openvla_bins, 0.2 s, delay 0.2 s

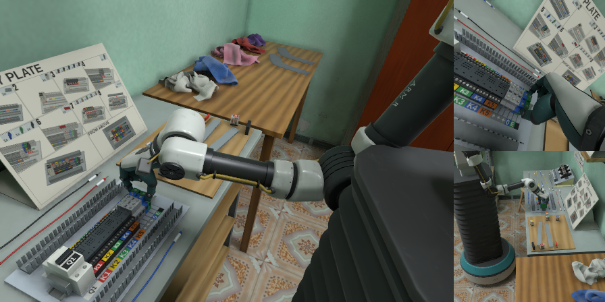R -205 97 675, -12 82 56, -91 -32 27, 20, tips 16 22 124, 15 69 125, 6 45 62, -10 43 56, -22 42 51. Base. Camera 1322, 11 -81 -57

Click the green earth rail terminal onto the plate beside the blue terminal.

128 129 129 128 128 128 13 128 128 128 128 128 128 128 128 128 128 128 128 128 128 128 128 128 128
